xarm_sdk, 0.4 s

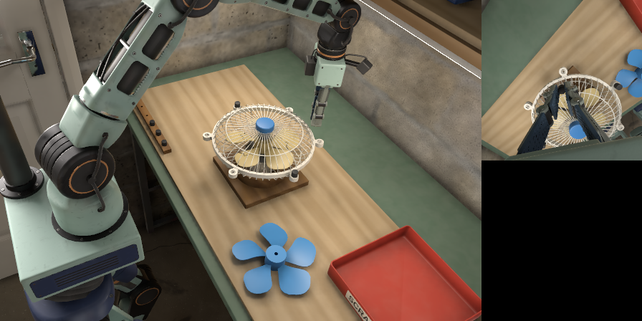R 613 44 222, 1 1 -100, -50 -87 -1, 14. Base. Camera 6 -619 913, 36 61 -70, 88 -47 5
arm.set_servo_cartesian([612.6, 44.1, 221.8, -179.4, -0.1, -29.8])
arm.set_gripper_position(88)
base.move(0.0, 0.0, 0.0)

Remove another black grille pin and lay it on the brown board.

arm.set_servo_cartesian([549.9, 123.6, 227.0, -179.6, 0.1, -29.9])
arm.set_gripper_position(0)
base.move(-0.1, -0.1, 0.0)
